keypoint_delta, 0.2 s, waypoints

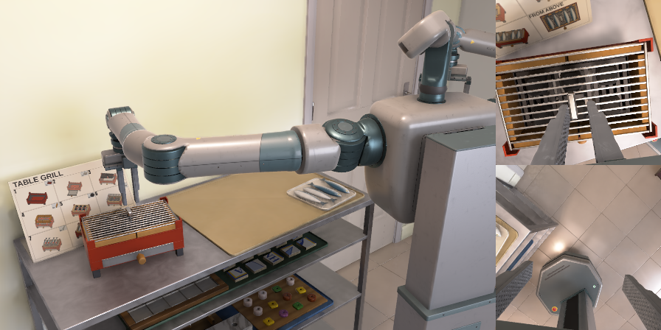R 660 504 1597, 1 100 0, 93 0 -36, 128. L -370 682 1310, 0 100 0, 90 0 43, 26. Base. Camera 873, 0 40 92, 100 1 0

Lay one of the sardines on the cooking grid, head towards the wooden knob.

R501500500500500501500501501 L551480530503500500503500500 B500500500
